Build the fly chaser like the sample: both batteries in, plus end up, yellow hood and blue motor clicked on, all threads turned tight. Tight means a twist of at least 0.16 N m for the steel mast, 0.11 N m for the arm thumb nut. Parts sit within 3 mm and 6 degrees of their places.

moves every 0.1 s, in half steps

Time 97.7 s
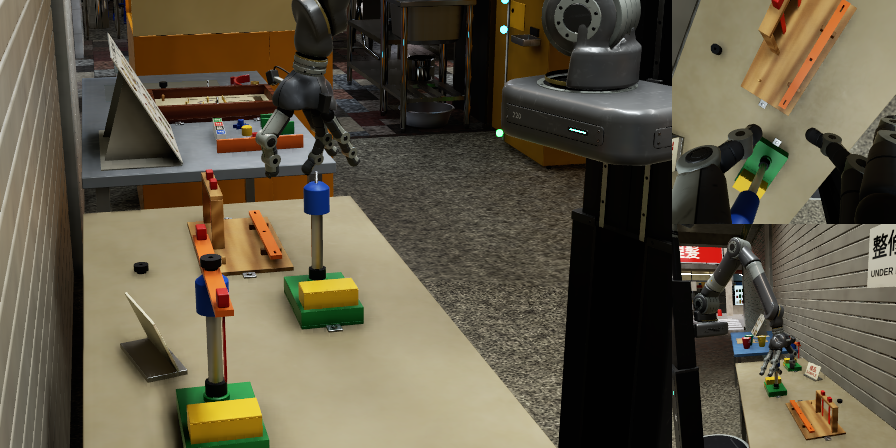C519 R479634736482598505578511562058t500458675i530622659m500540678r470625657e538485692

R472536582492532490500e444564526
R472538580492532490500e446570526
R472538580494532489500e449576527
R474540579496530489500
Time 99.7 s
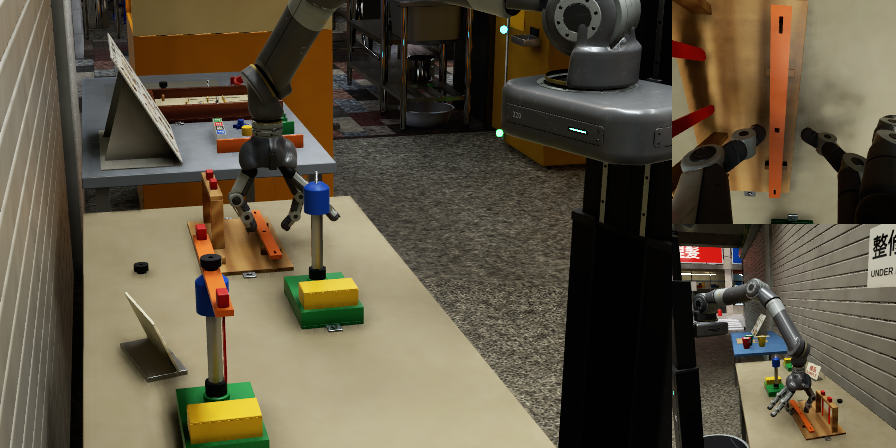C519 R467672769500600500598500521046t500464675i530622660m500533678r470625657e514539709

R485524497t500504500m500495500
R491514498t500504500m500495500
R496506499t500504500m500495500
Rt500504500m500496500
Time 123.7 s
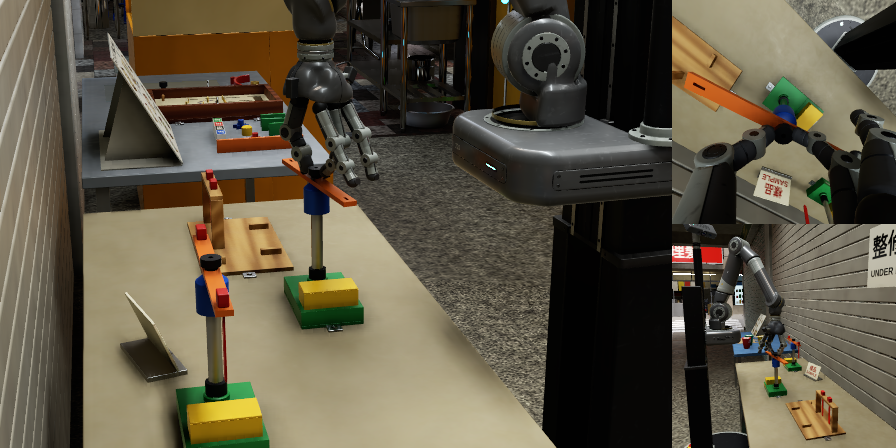C519 R492622695500600500573500432020t500477675i530595676m500520678r470605672e543477657

R501498497500520500500e484504468
R499498498500518500500e484506468
R501498497500518500500e484508468
R501498497500520500500e485508465
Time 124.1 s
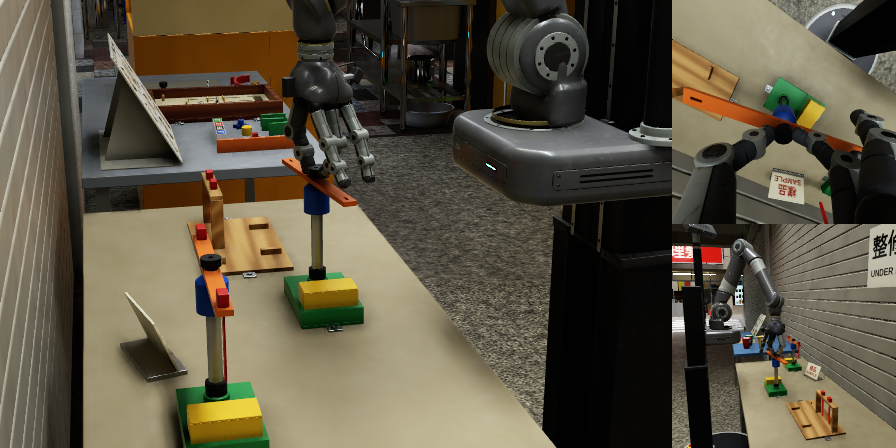C519 R492622695500600500562500422020t500477675i530595676m500520678r470605672e539478650

R501500497500528500500e474514450
R501500497500540500500e462524432
R501500497500544500500e455534420
R501500497500546500500e450544416
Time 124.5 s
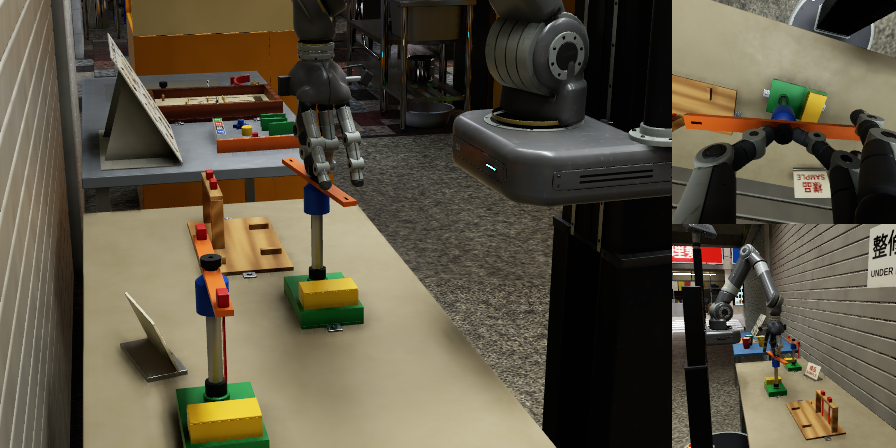C519 R492622695500600499536500407020t500477675i530595676m500519677r470605672e531484636

R499498498500538500500e456544426
R499498498502520499500
hold
hold
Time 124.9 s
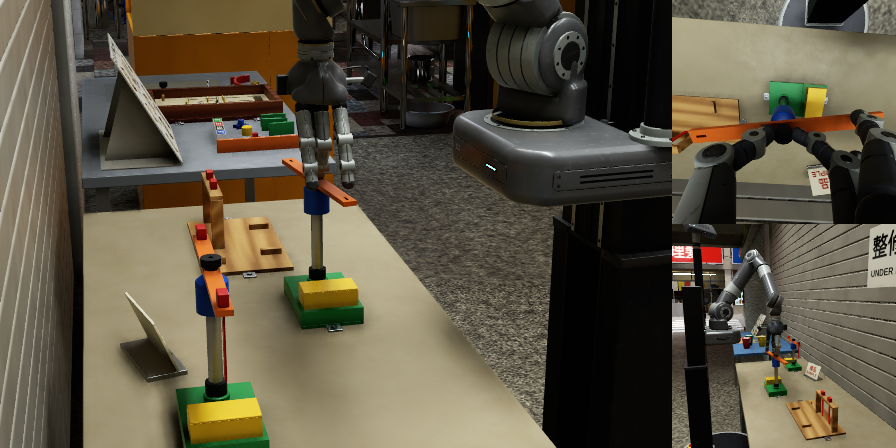C519 R492622695500600500523500403020t500476675i530595676m500519678r470605672e525490626

hold
R500500500500500500500
hold
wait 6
R500500500500498500500t500516494m500476490r500502499e497504495
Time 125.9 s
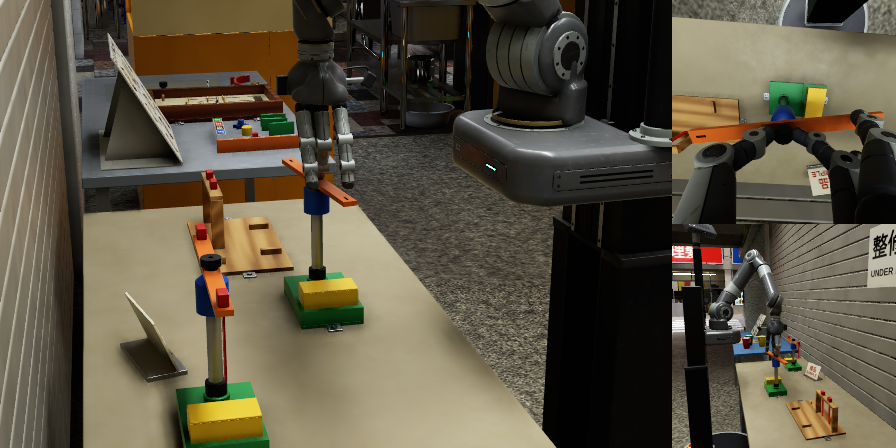C519 R492622695500600500523500403020t500477675i530595676m500519677r470605672e525490627

R499498498500496500500t500506498m500490497r500501499e495506491
R499498498500494500500t500499500m500501500r500500499e494506490
R500500500500486500500t500498500m500502500r500499500e497504495
R500500500500450500500t500497500m500503500
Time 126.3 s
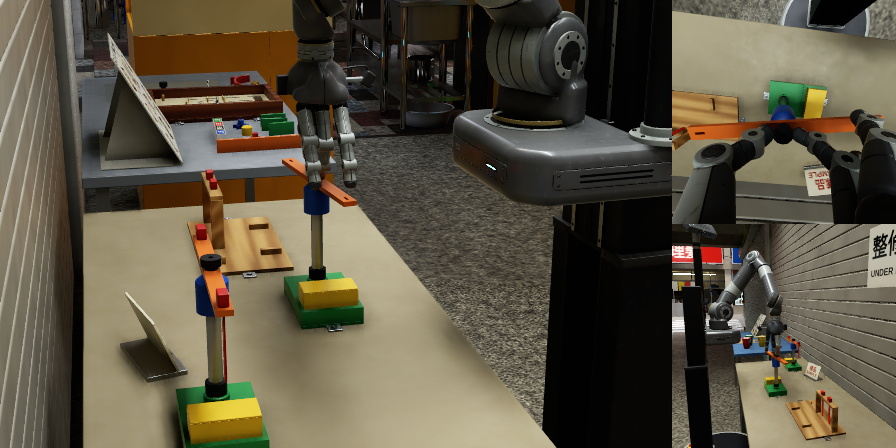C519 R492622695500600500529500404024t500474676i530595676m500521678r470605672e524491625

R500500500500414500500t500496500m500504500r500501500
R501498502500398500500t500494500i500513493m500507500r500509494
R500498500500396500500t500494500i500517491r500513491e541462564
R499500498500396500500t500498500i500517490r500512491
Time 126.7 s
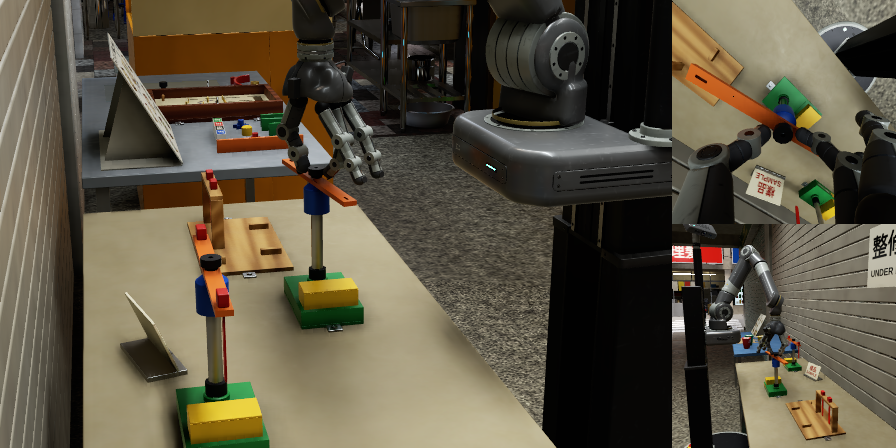C519 R492622695500600500585500448035t500469676i530605671m500527678r470612667e531483637

R500500500500396500500i500516489r500511491
R500500500500396500500i500514490r500508493
R500498500500396500500
R500498500500396500500i500506495
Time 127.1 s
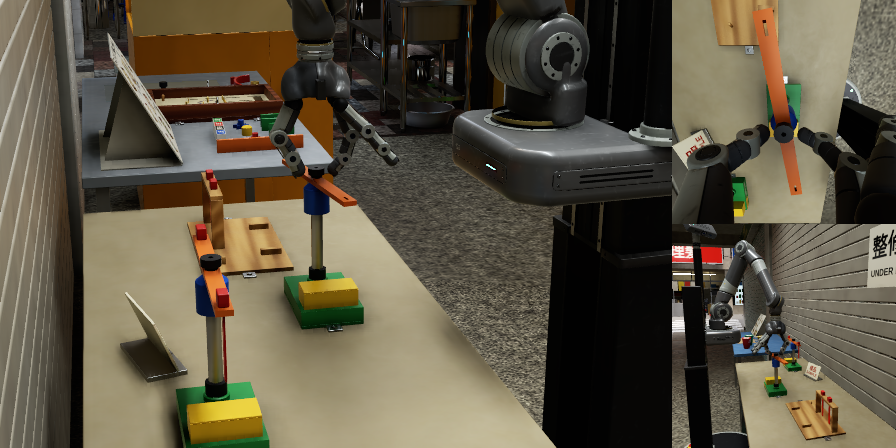C519 R492622695500600500597500526037t500469676i530623659m500529678r470623658e537479646

R500500500498396501500
R500500500500396500500r500501499
R500500500500396500500
R500500500500396500500
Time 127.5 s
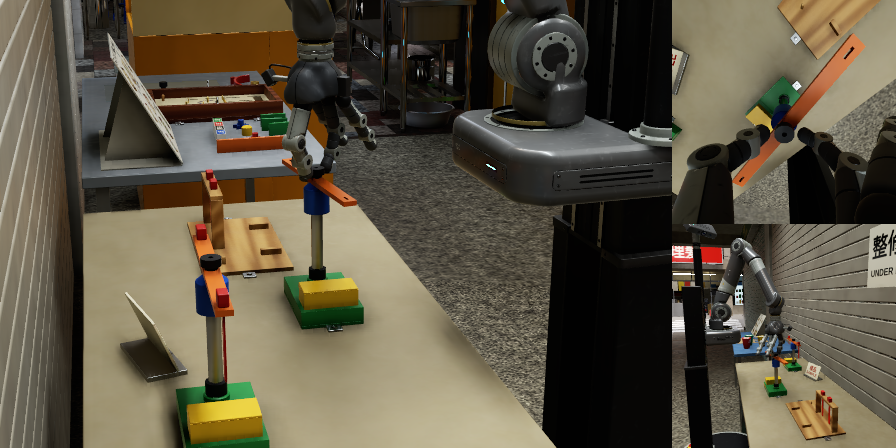C519 R492622695500600500548500588037t500469676i530624657m500529678r470624657e540478652

R501498502500396500500
R501498502500396500500
R500500500500394500500
R500500500500396500500
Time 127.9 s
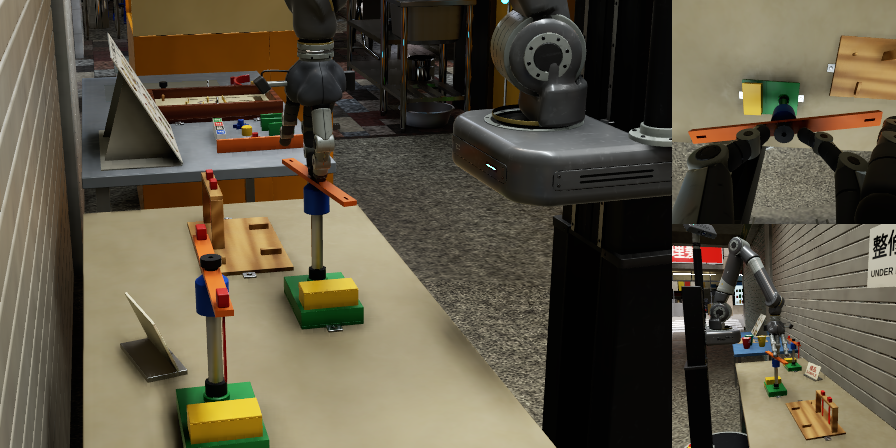C519 R492622695500600500468500595037t500469676i530625657m500529678r470624657e543477657

R500500500500398500500
R500500500500398500500
R500500500500398500500
R500500500500400500500
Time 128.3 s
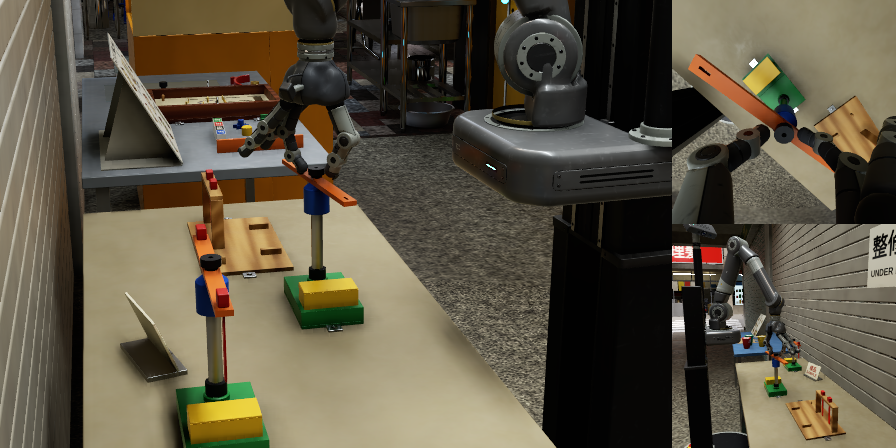C519 R492622695500600500415500552037t500469676i530625657m500529678r470624657e545477660

R500500500500402500500
R500500500500402500500
R501500502500400500500
R501500502500400500500
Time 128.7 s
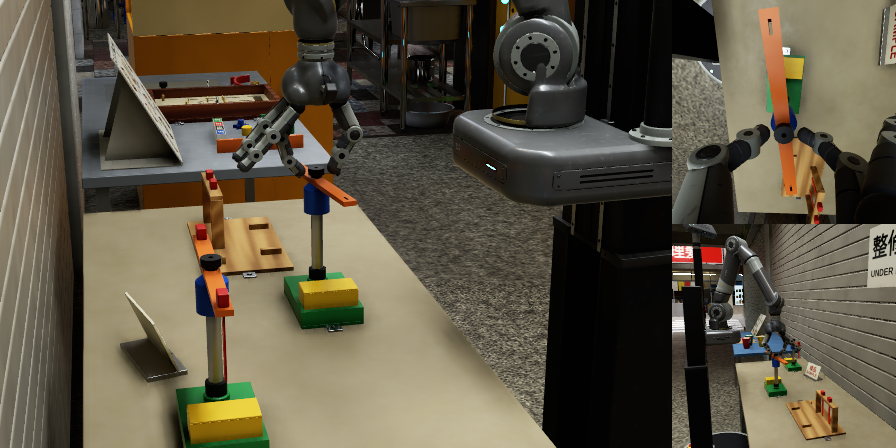C519 R492622695500600500405500469037t500469676i530625657m500529678r470624657e546476662

R500498500500400500500
R500498500502400499500
R500500500502400499500
R500502500500400500500
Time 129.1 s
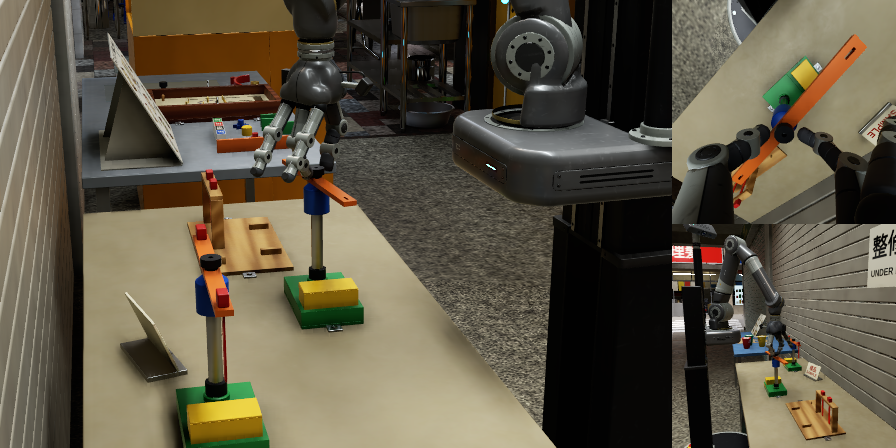C519 R492622695500600500454500411037t500469676i530625657m500529678r470624657e547476664

R500500500500402500500
R501500502500402500500
R500500500500402500500
R498500501500414500500
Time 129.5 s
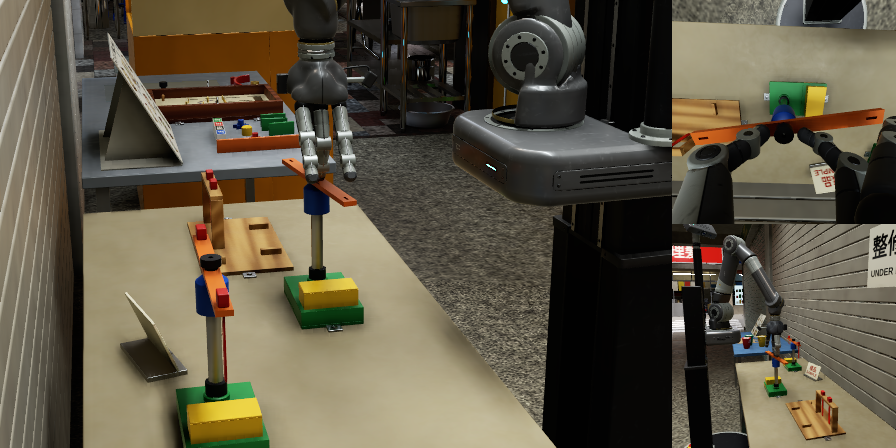C519 R492622695500600500519500402037t500469676i530625657m500529678r470624657e548476667

R498500501500446500500
R500500500500472500500
R500500500500482500500
R500500500500482500500
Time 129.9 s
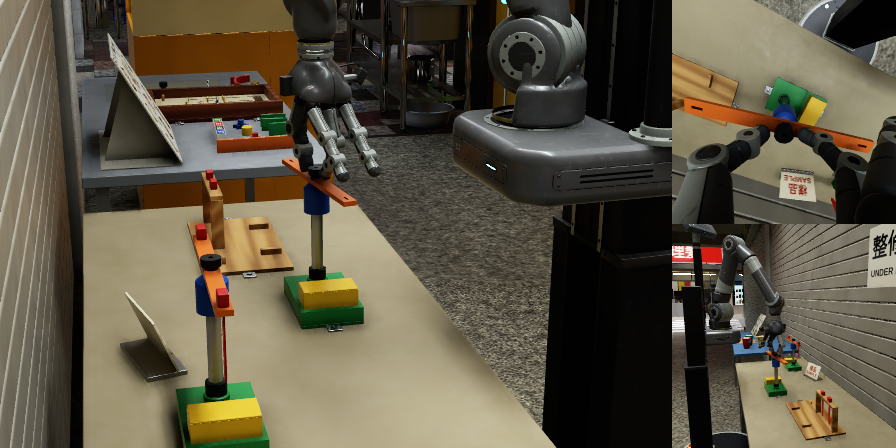C519 R492622695500600500556500417037t500469676i530625657m500529678r470624657e548476668

R500500500500482500500
R500500500500484500500
R500500500500484500500
R500500500500482500500
